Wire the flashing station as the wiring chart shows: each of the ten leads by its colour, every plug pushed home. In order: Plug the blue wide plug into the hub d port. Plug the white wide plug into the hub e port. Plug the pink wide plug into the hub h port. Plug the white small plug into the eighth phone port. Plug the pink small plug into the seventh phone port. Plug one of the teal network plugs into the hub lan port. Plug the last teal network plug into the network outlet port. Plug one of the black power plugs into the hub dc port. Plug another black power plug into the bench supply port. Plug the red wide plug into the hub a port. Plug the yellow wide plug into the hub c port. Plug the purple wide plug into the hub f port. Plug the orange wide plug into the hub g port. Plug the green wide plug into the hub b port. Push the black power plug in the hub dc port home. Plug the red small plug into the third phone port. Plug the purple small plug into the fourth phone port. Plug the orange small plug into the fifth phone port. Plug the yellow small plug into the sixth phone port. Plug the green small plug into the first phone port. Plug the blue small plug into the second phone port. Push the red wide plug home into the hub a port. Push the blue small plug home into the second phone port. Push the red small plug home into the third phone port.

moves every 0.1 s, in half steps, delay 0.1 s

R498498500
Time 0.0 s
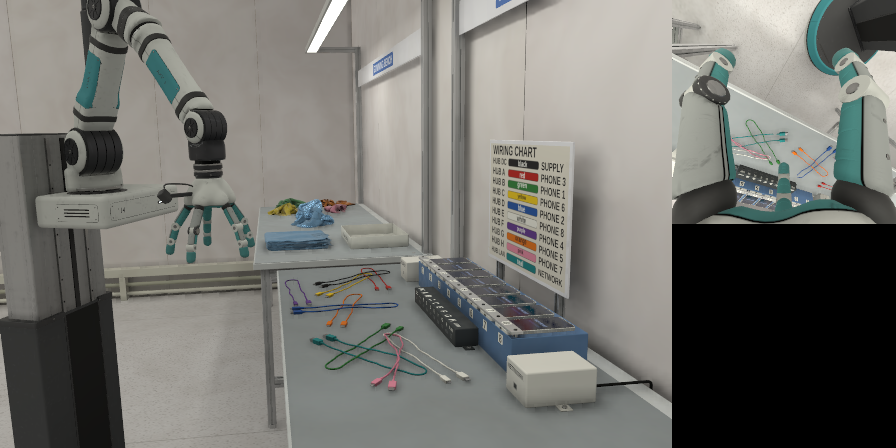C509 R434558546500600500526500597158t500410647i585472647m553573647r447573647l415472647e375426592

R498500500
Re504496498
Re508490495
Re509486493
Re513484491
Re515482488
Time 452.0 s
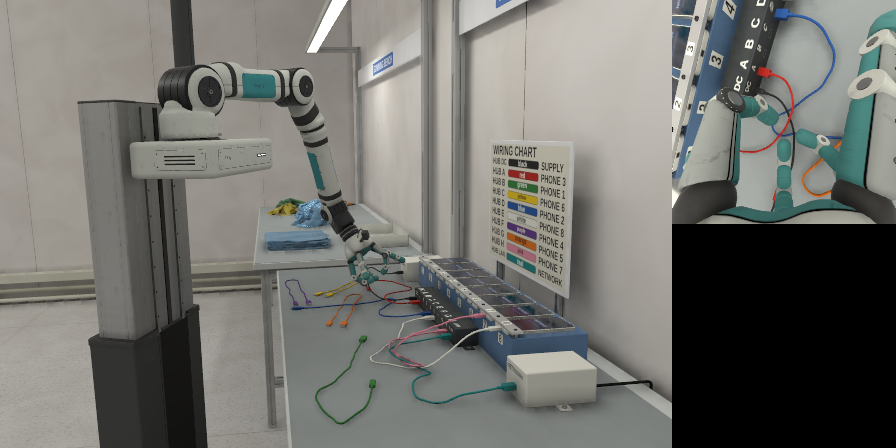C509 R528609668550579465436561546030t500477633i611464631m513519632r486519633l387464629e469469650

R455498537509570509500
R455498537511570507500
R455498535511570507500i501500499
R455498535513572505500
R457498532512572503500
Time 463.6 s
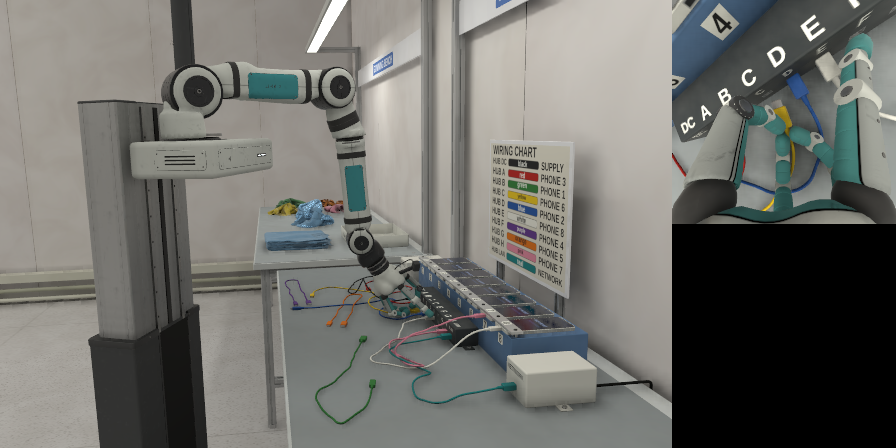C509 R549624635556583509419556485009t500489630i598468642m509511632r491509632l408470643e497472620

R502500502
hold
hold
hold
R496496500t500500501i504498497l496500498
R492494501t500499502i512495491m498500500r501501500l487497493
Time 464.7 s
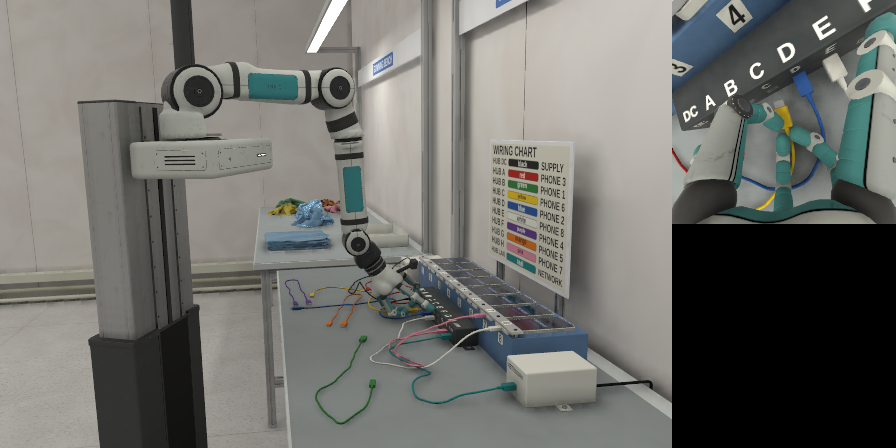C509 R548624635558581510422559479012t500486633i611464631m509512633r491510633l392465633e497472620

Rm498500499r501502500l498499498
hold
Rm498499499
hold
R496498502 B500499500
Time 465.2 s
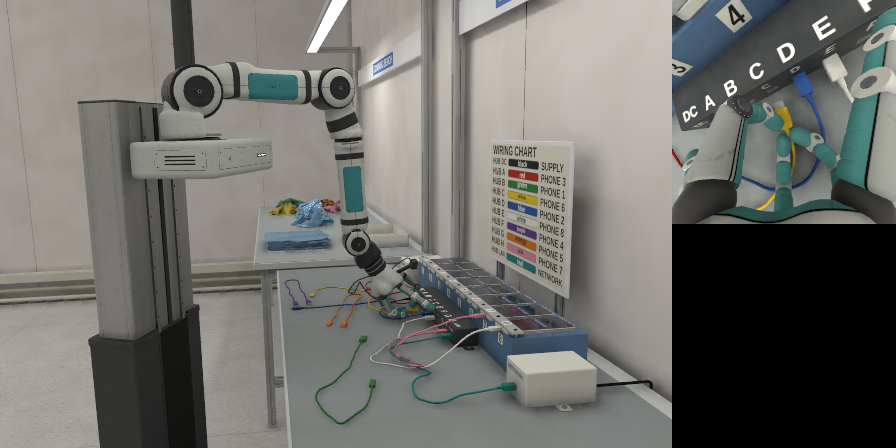C509 R548624635558581510422558478013t500486633i613463629m509513633r491511633l387463629e497472620

R496498504r502501500 B501497500
R497498508m498498498 B502495500
R497498510 B503494500
R495498515 B503492500
R496498518m497497498 B503490500
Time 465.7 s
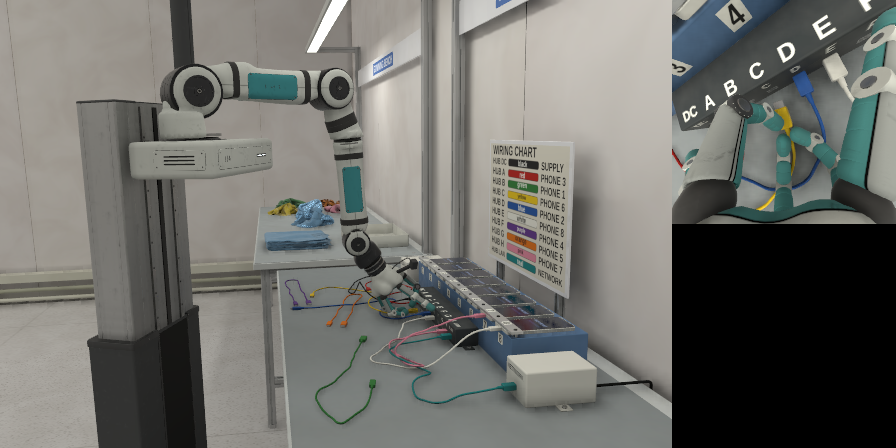C509 R548624635558581510422559479013t500486633i613463629m509512633r491512633l387463629e496472619

R496496522r503501500 B504489500
R494496525 B504488500
R497498526 B505487500
R495498527 B505486500
R495498529m497497497 B505486500
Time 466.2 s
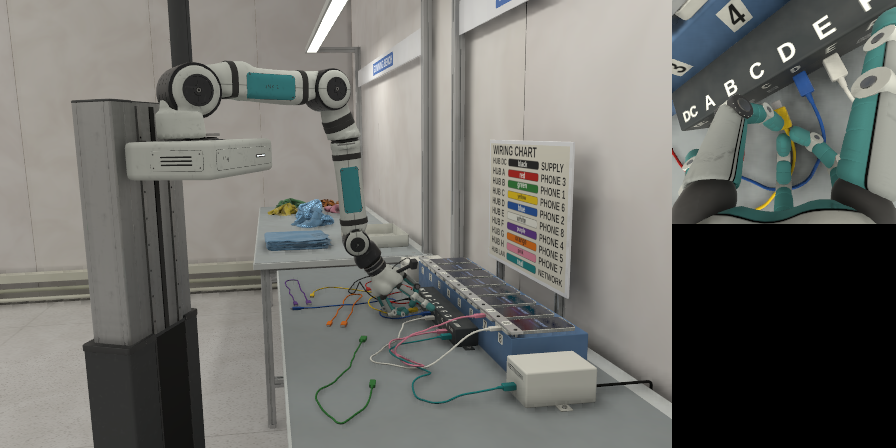C509 R548624635558581510422558479013t500486633i613463629m509512633r491511633l387463629e494473617

R495498529 B505485500
R495498529 B506485500
R495496529r503502499 B505486500
R497496528 B505486500
R495498527m496498497 B505487500
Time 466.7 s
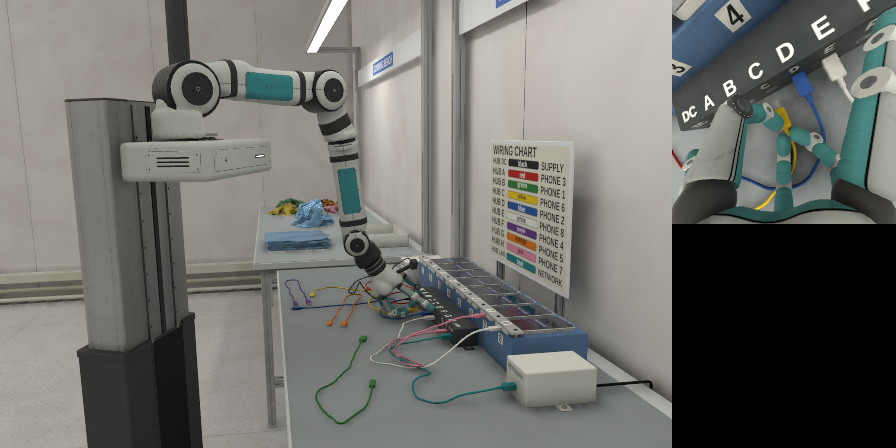C509 R548624635558581510422558479012t500486633i613463629m509511633r491511633l387463629e492474613

R494498523 B504488500
R496496520 B504489500
R496496518m496498497 B504490500
R495498515 B503492500
R495498511 B502494500
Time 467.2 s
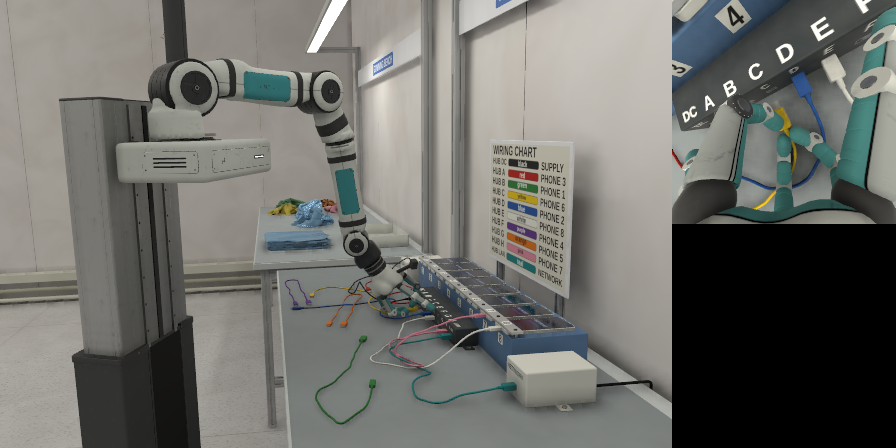C509 R548624635558581510422558479013t500486633i613463629m509511633r491512632l387463629e489475609

R497498508 B501496500
Rr504501500 B501498500
hold
R498498498m496499497
hold
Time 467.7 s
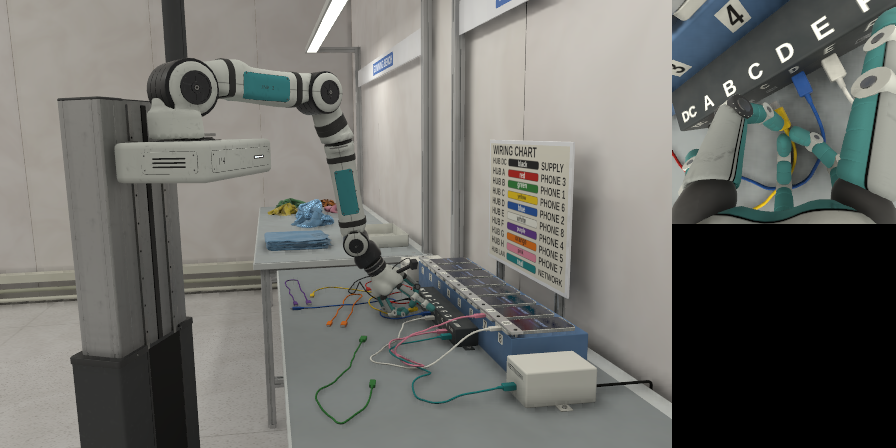C509 R548624635558581510422558479013t500486633i613463629m509511633r492512633l387463629e489475608

hold
Rm495498496
Rr503500499
hold
hold
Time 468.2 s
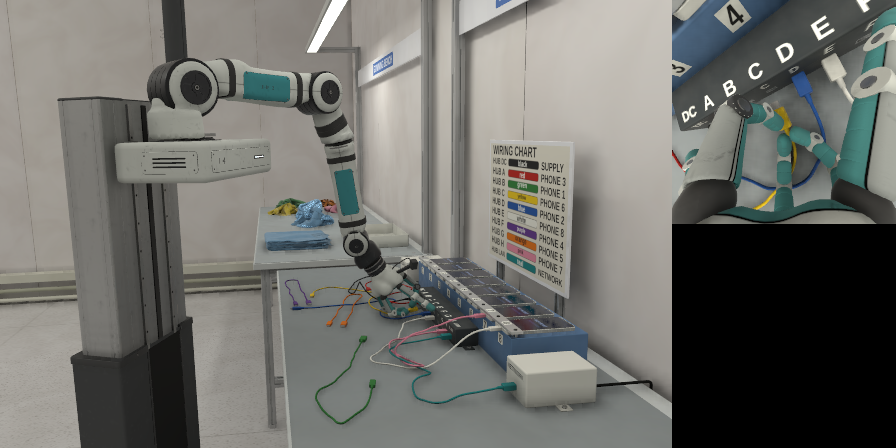C509 R548624635558581510422558479013t500486633i613463629m509511632r492512633l387463629e489475608

hold
Rt500501500m496499498r502500500
R500496498m498500499r501500499
Rt500503498i499501501m498498498r502498498l502501502
R502496496t500503498i495502504r502497498l505502504
Ri494502506l506502505
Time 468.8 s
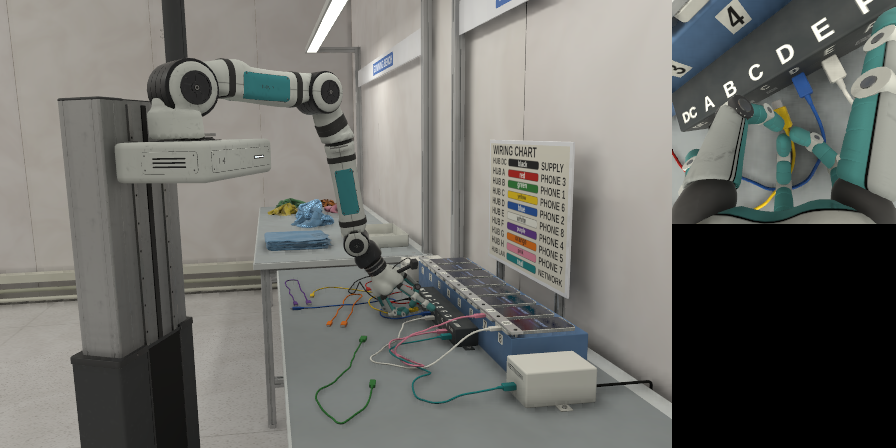C509 R548624635558581510422558479012t500487632i612463630m509511633r491511632l388463629e489475608

R500498498i494502505m497498498l506502505
Ri494502505l506502504
Ri494502505m498499499l505502504
Rr502500500l504501503
Ri498500501
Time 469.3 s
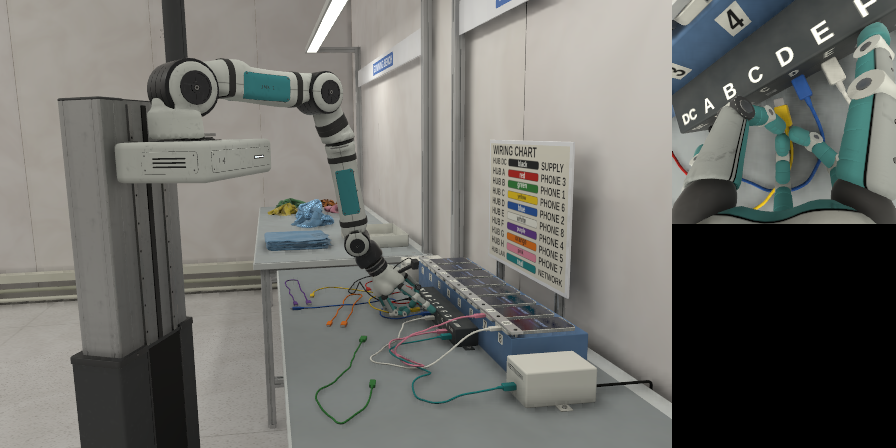C509 R549624635558581510422558479008t500489631i604466637m509510632r491509631l396466636e489475608

Ri502499498l502501502
hold
Ri500500499l501500501
Ri498501501
hold
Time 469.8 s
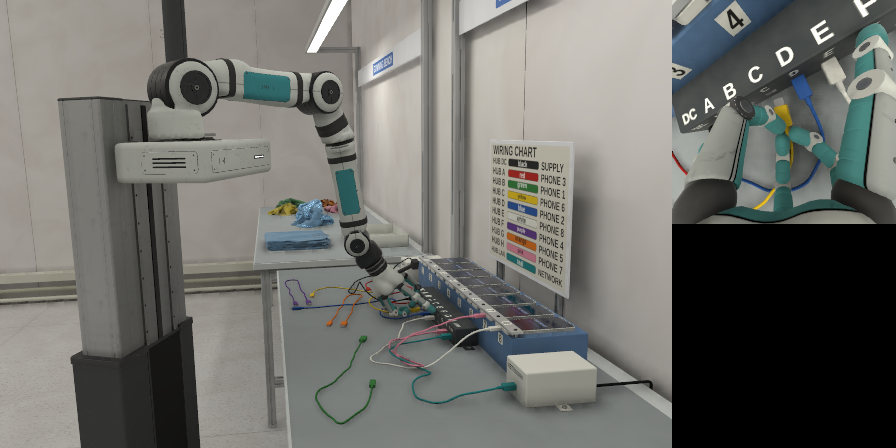C509 R549624635558581510422558479008t500489631i604466637m509510632r491509632l399467638e489475608

Ri498501501r502500499
Ri497501502m497498499l502501501
Rt500501500i496501503r503499499l503501502
Rl505502503
Ri496501503
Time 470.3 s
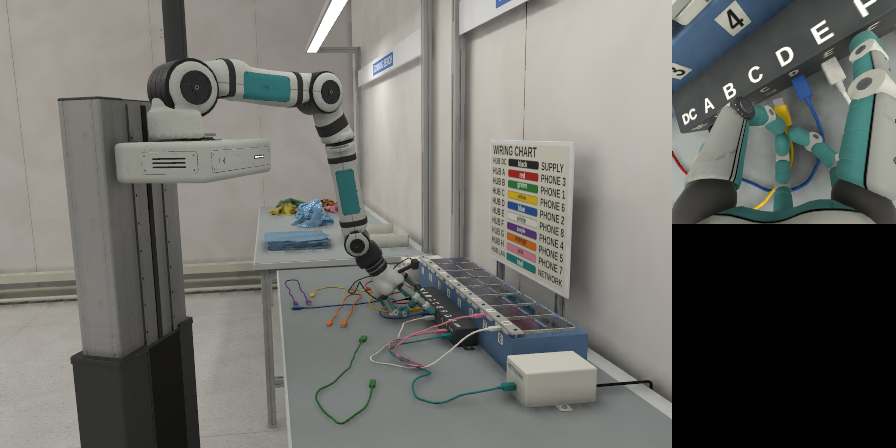C509 R549624635558581510422558479007t500490631i599468640m508510632r491508632l401468640e489475608

R498496498i498501501l502501501
R498496498500498500500i501500499l498499499
R498494498i503499498l497499498
R496494498498496498500l496499498
R496492498498492498500i503499498
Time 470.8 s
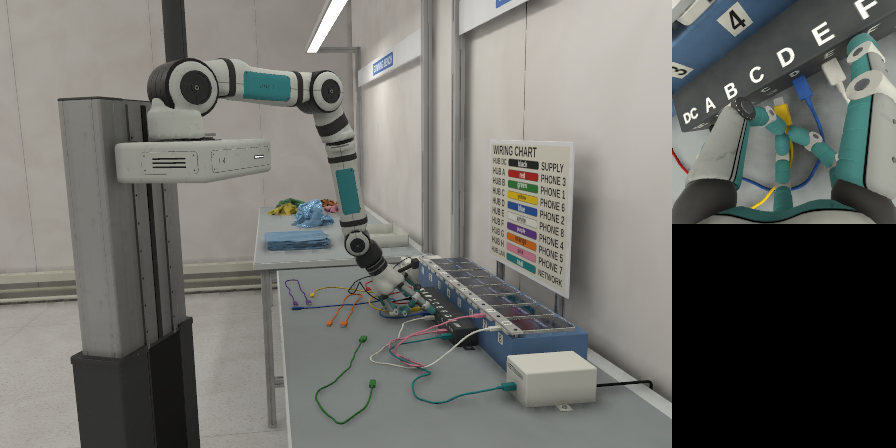C509 R549623635558581511422559477007t500490631i599468640m509509633r492508632l401468640e489475608

R496492498498492498500
R496492500498494498500
R496492500498492498500
R496492498498492500500
R496494498498496500500
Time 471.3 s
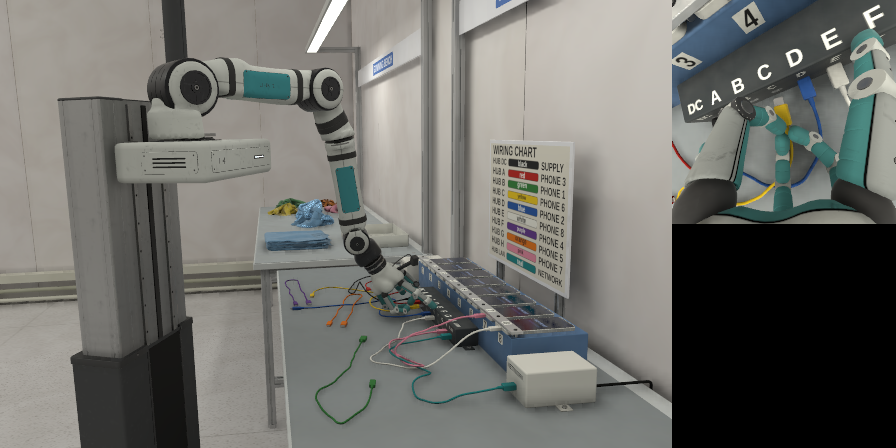C509 R548622635558581513425559470007t500490631i601467639m509509633r492508632l399468639e490473608

R496496498498498498500
R496496498
R496496498500498500500
hold
hold
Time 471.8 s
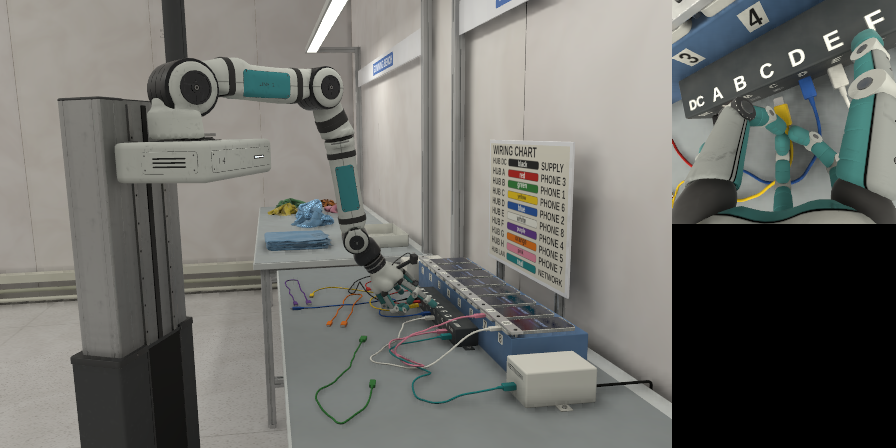C509 R548621635558581513426559468007t500490631i601467639m509509633r492508632l399468639e490472608

Rl499500499
R498500498t500499501i504499498m498499499r502500500l496499497
Rt500498502i508497494m498500500r501501500l491497493
Rt500497502i510496492m499501500r501502500l489496491
R500500498t500498501i508497493r501502500
R502502500r502502500
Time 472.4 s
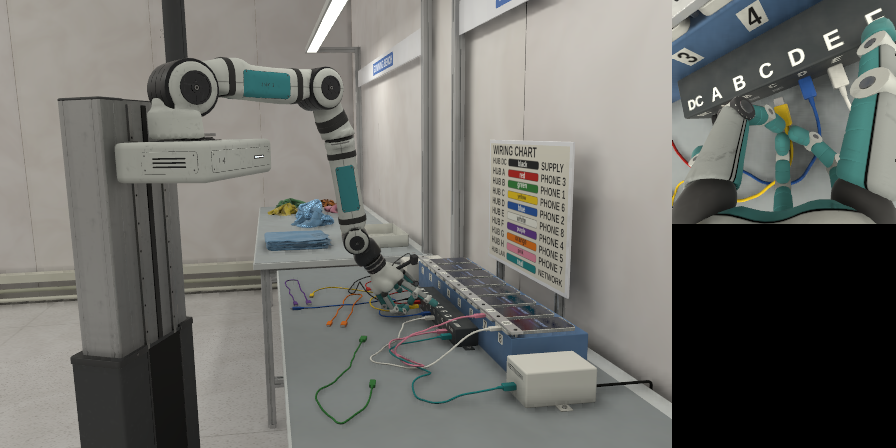C509 R548621635558581513426559468009t500488632i609464633m508510633r491509633l391465632e490473608

R502504500m498500499
R502504500502498500500m498499499
R502504500i501500499r502501500
R504502500r503501499
R504502500500498500500m497498498
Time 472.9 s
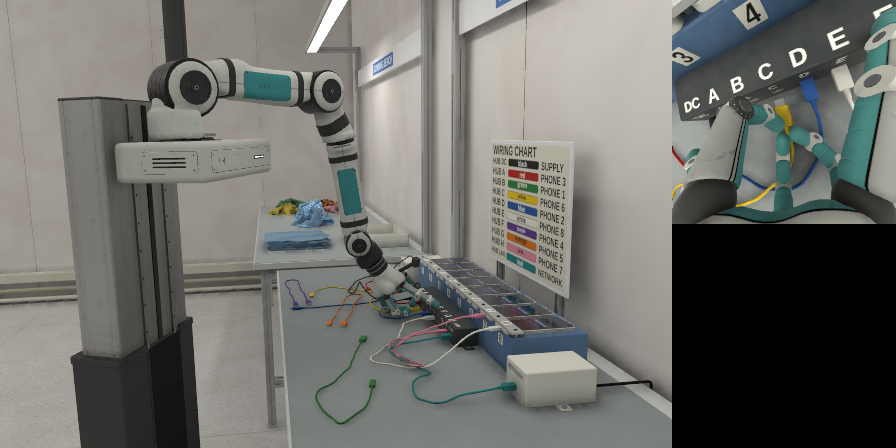C509 R549623635557581514426559468011t500488633i612463629m509511633r491510633l388464630e490475607

hold
Rr503501499
hold
Rm496498498r504501499
hold
Rm496497497
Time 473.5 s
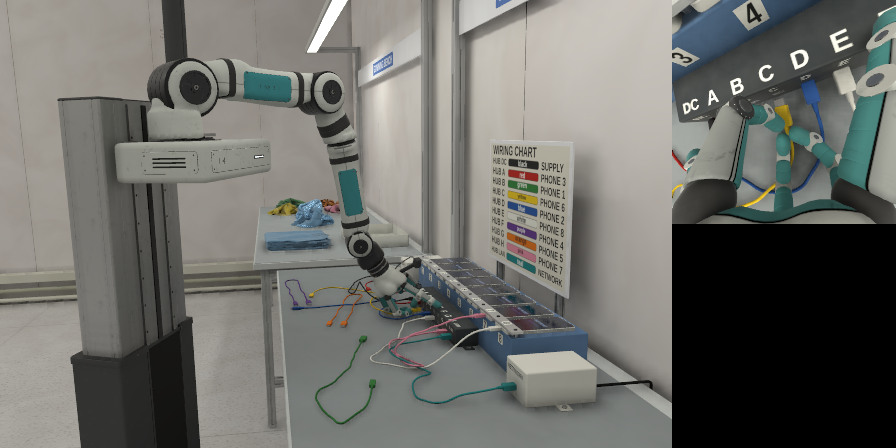C509 R550624635557581515426559467010t500488633i613463629m508511633r492510633l388464630e490475607

hold
hold
Rm496497497r505501499
R500498498
R502500496
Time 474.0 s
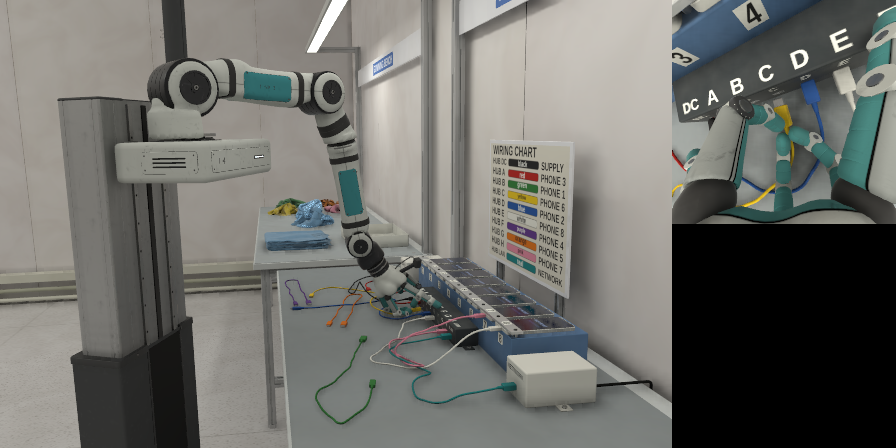C509 R550624635557581515426559467010t500488633i613463629m508511633r492510633l388464630e490476607

R506502495498498500500m495497497
R506500497
R504498500m495497496r505501498
R504498500500500500500
R504498500
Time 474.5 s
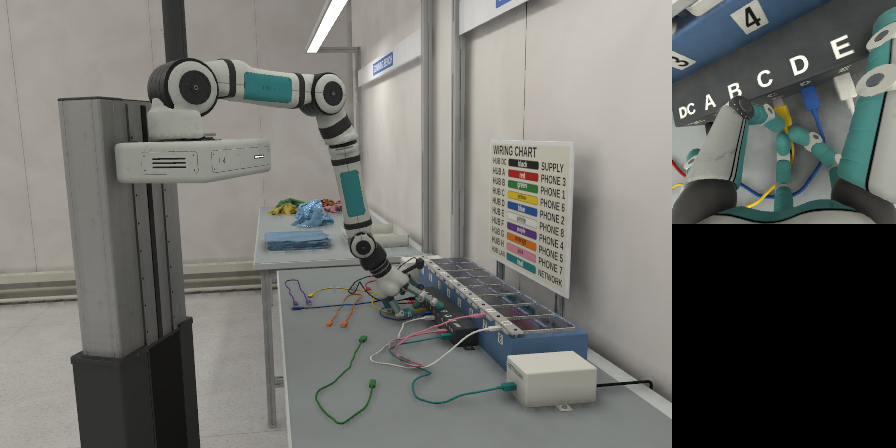C509 R551624635557581514426558466010t500488633i613463629m508510633r492510633l388464630e491476606

R504498500r506502498
Rm494497496
R502496500
Rm494496496
hold
Rr507501498
hold
R498496498500500500500
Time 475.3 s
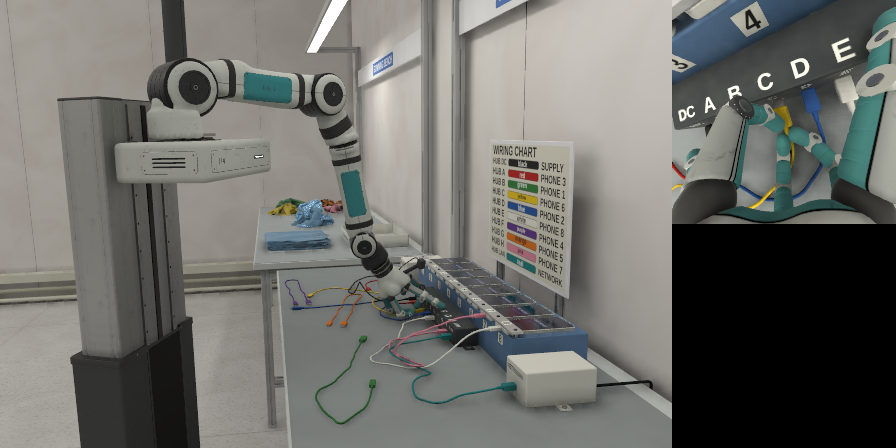C509 R552624635557581514426558466010t500488632i613463629m508511633r492510633l388464630e491477606

R496498498m494495495
R496500498498500502500r508501498
R496500498498500504500
R498498500
R502498498
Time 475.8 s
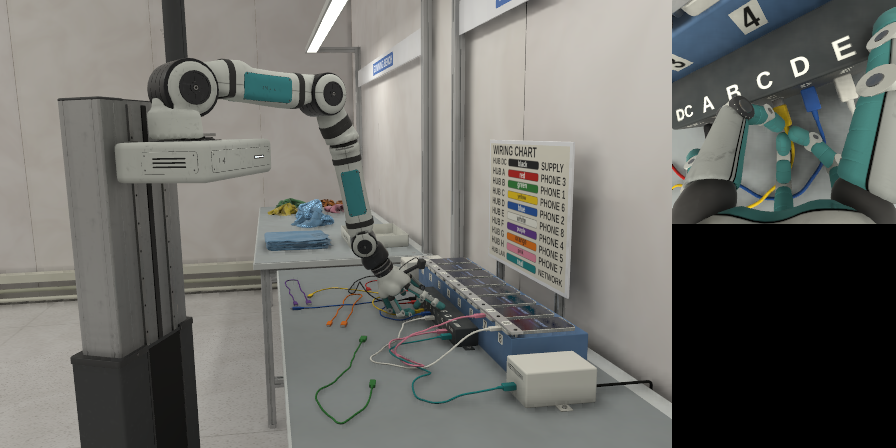C509 R552625635555582513425556465009t500488632i613463629m508510633r492510633l388464630e491476606

R504498498
R504498500
hold
Rm493495495
hold
Rt500499501m492495494r508502497
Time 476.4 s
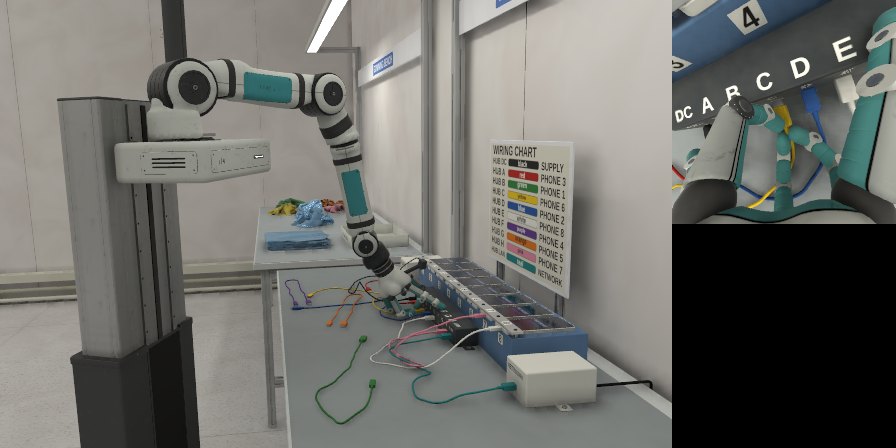C509 R552625635554583513424555465009t500488632i613463629m508510633r492510633l388464630e491477605

R504496500
R504494500502502496500
R504494500503504492500r508502497
R506492499505504491500
R508492499505504491500
R508492499505506491500t500501500r509501497
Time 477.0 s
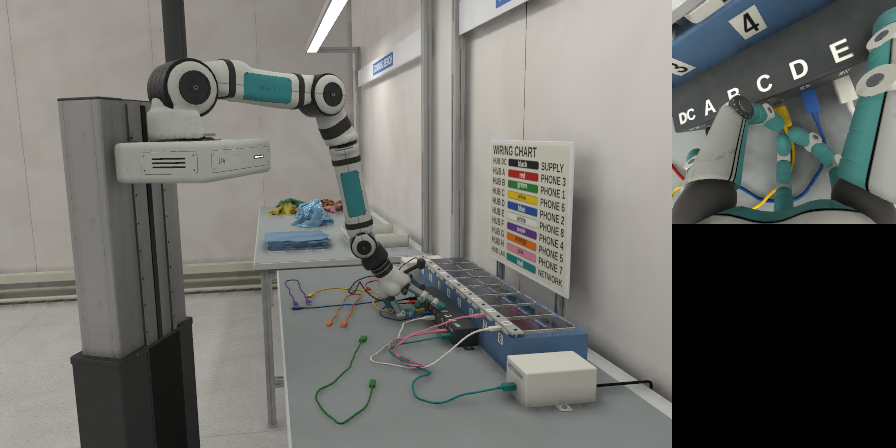C509 R552624635558581514425559468011t500487633i613463629m508511633r492511633l388464630e491477606

R510492501507510489500
R512492501507510489500m493493493
R512492501505508491500m492492493r509499497
Rm492491492r509498496
Rr509497496
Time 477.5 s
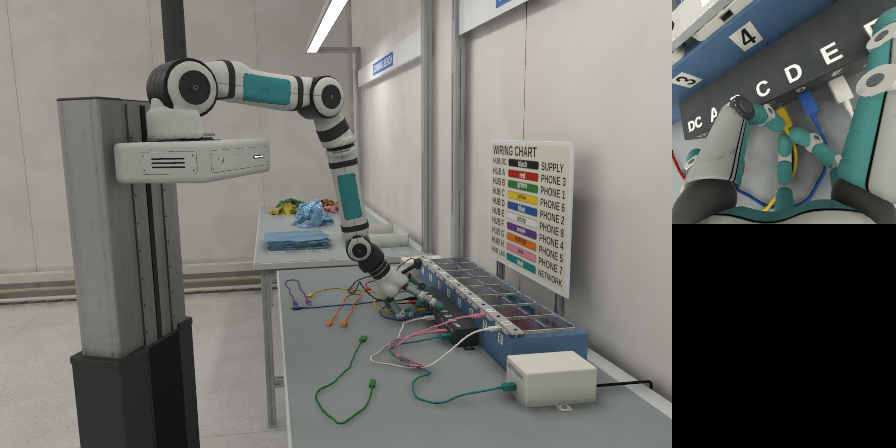C509 R553623635564576513428565476012t500488633i613463629m508513634r492513633l388464630e490478607

Rm492490492
Rm492490492r509496496
R510494501502502496500t500498500m493491492r508498496
R510494501506506495500m492492491r508498496
R512494501508510495500m492492491
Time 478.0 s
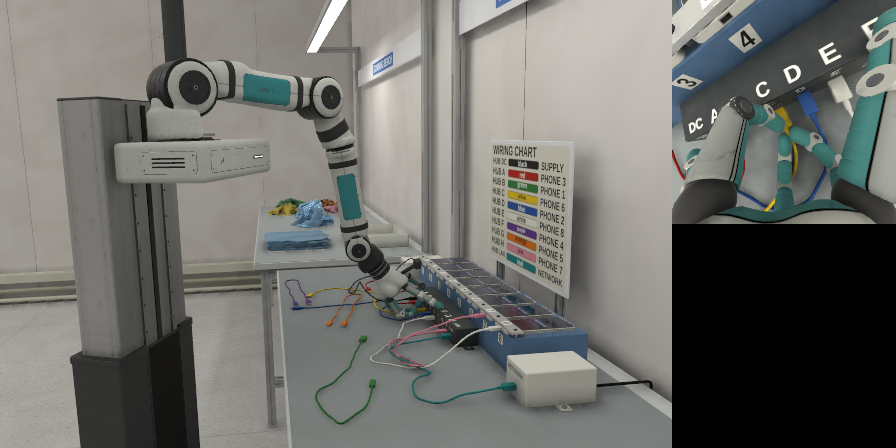C509 R553623635565575512428566477011t500488633i613463629m509512634r493512633l388464630e490479607

R512494501508512495500r507498496
R514494503509512493500
R516492502507508491500
R518492502503504494500r506498497
R520490504
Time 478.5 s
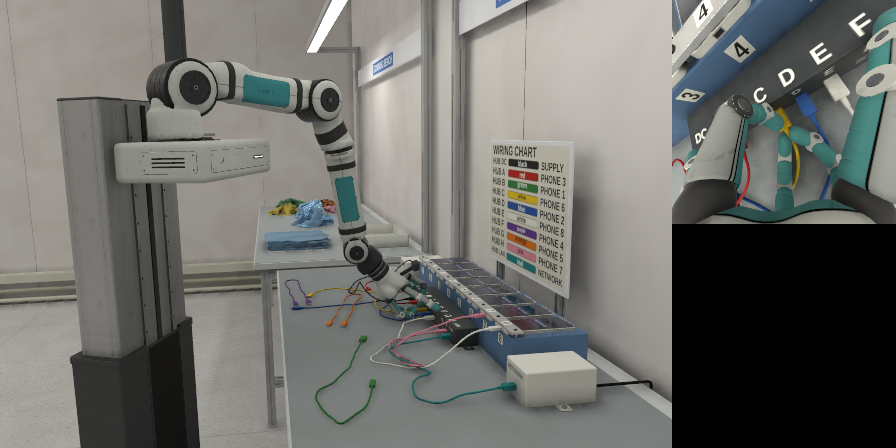C509 R554623634568572511429569488012t500486633i613463629m509511632r493512632l388464630e489480608

R525490506502500496500m492493492
R524492504m492493492r506497498
R525492506
R525494506m492492493
R524496504r506496498
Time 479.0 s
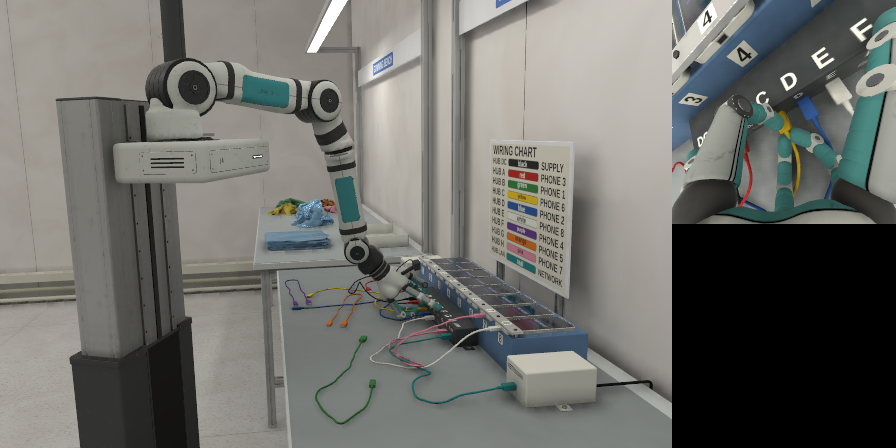C509 R555623635569572510429570489014t500486633i613463629m509513632r492513632l388464630e489480608

R524496504
Rm492491494r506495499
hold
hold
R510496501t500497500m494494495r505498500
R498498498t500493500m496497496r502501500
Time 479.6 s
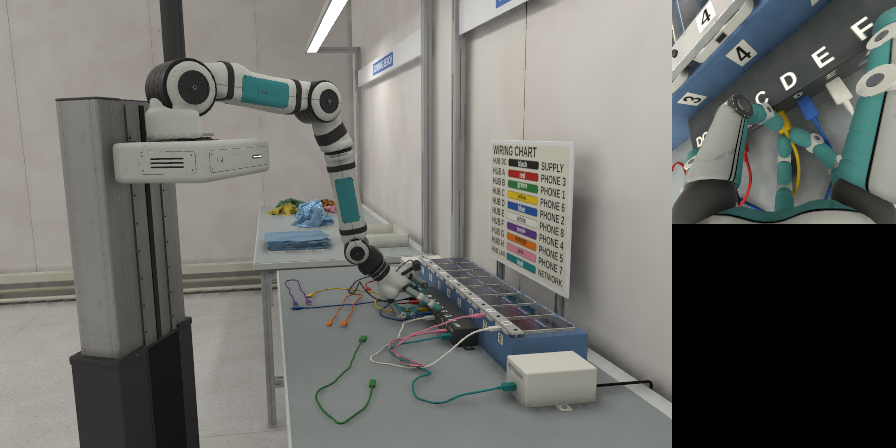C509 R555623635569572510429570488014t500486633i613463629m508512631r491513632l388464630e489481608

R498496498t500490500m499502496r499506500
R502492498m501504496r497508500
R502488498m502505497r497509500
R500486498t500497500m502504498r497508500
R500480498m503505501r497504501
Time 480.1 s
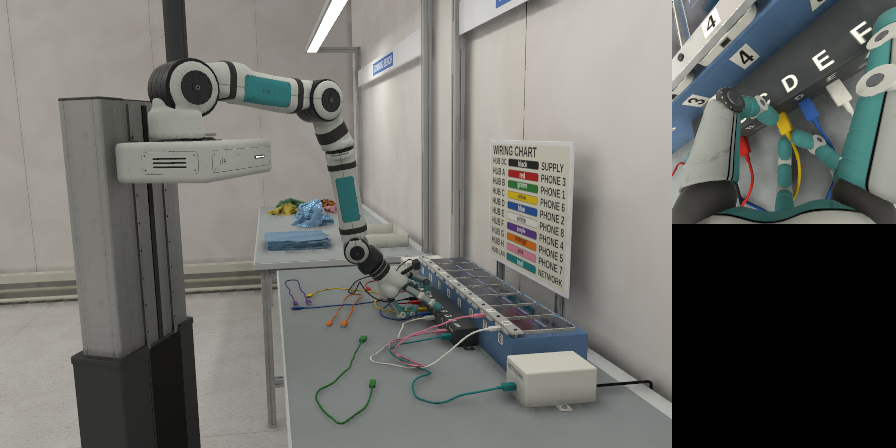C509 R556622635570571511430571489026t500476633i613463629m509515629r489518632l388464630e489480608

R496474498t500499500m503504502r497500501
R486470497m503503503
R478468496m503501503
R471472495
R471476495
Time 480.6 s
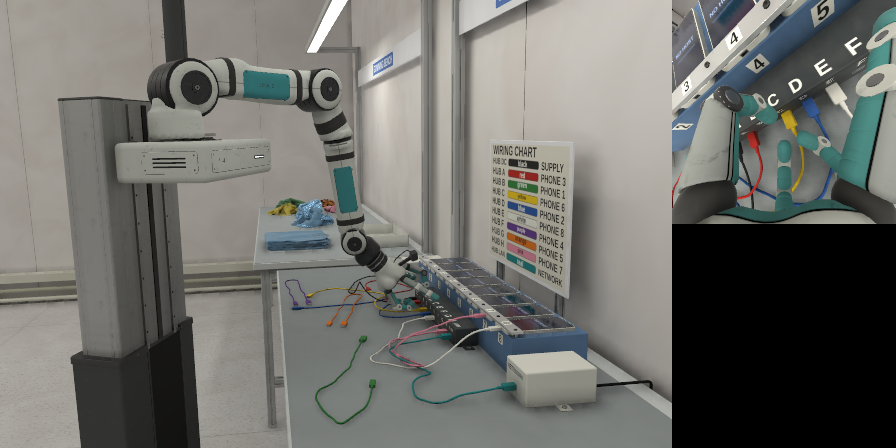C509 R553614634570571511430571489034t500475633i613463629m514520631r485521633l388464630e488471609

R482484496
R492494497
hold
hold
hold
R479490508500504500500t500502500m499499501r501498500
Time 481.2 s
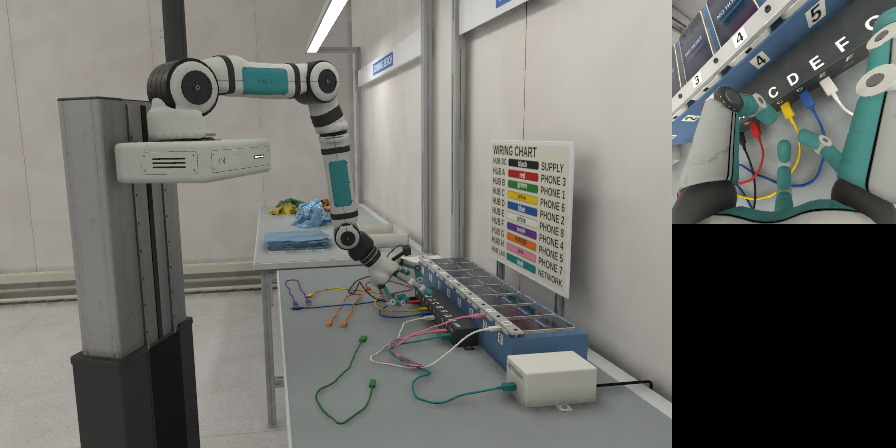C509 R549612634570571511430571489034t500475633i613463629m515520632r485521633l388464630e487469610

R460482520500510502500t500502499i500500501m499500500r501499499
R441480534500520504500t500504498i497501503m498498499r502497498l503501502
R428484541499530508500t500501500i499500500m500499500r500499500l499500499
R433490539499532508500t500502499i499500501m499498499r501498499l501500501
R449494529501532508500t500499501i502499498m500500501r500500501l498499498
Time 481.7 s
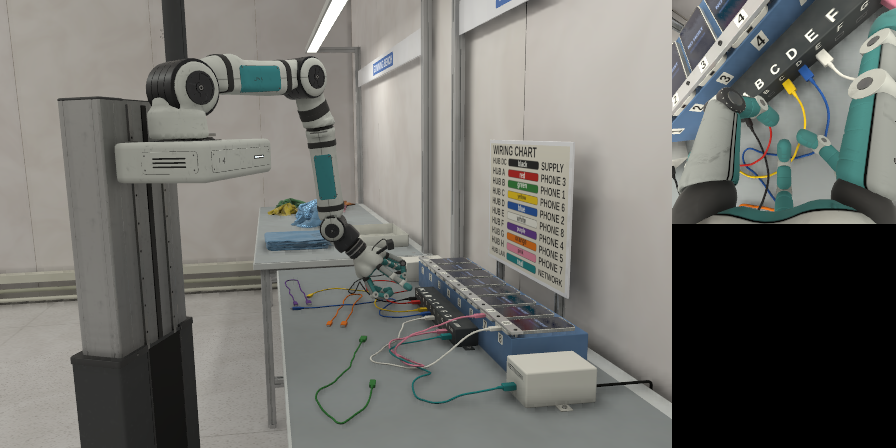C509 R538609641568573501427568500030t500478632i610464631m514519632r487519632l390464631e477465619

R456498522501530508500i504499496
R456498524501530508500i503499497
R456498522501530508500
R458498522503528508500i503499497
R458498524503530508500
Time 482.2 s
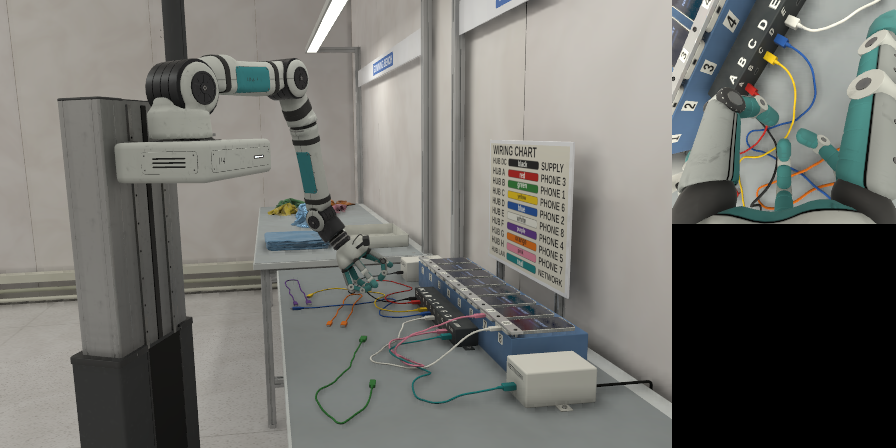C509 R524608648560578482425563522030t500477632i611464631m514519633r487519632l388463629e467465626

R454496527503534508500
R439496534505544512500
R422498544509554513500
R414498549509560513500
R412498549511560511500
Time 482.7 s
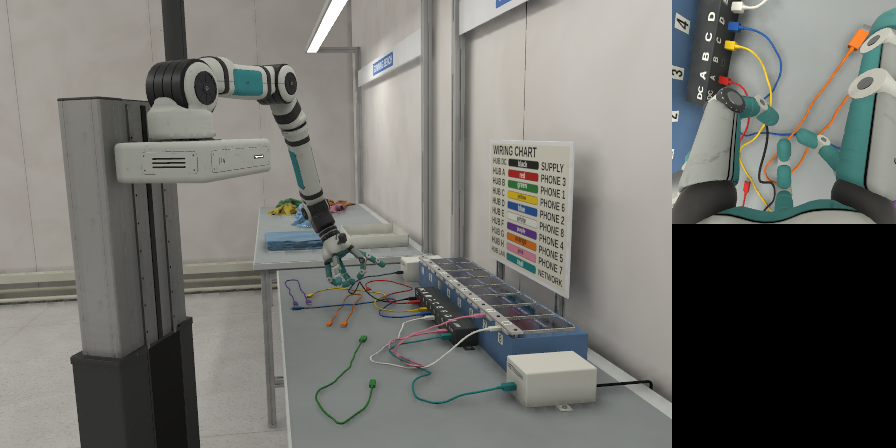C509 R508608657543584466435554553030t500477633i612463630m514519633r487519633l388463629e459468630

R414498549513560511500
R416500544513558509500
R420506544511550507500
R424512540509540505500
R439516530506526503500
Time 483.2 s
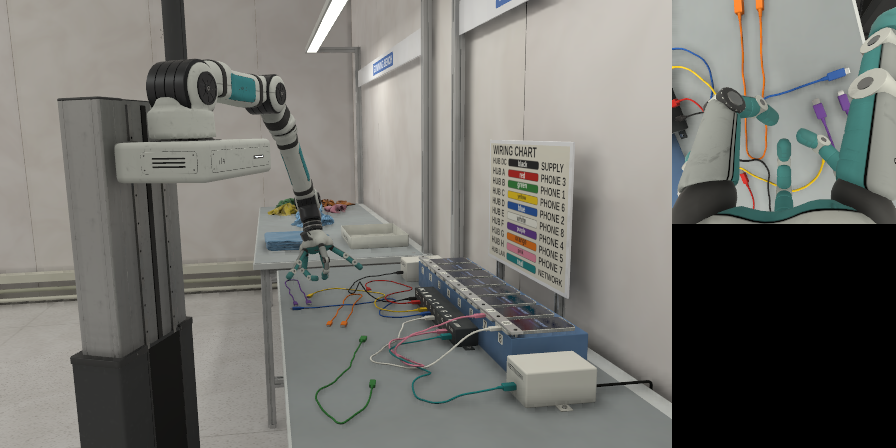C509 R484609671515591460469542585030t500477633i612463630m514519633r487519633l388463629e452474634

R458516520504512502500
R479510510
R494502501502502502500
hold
hold
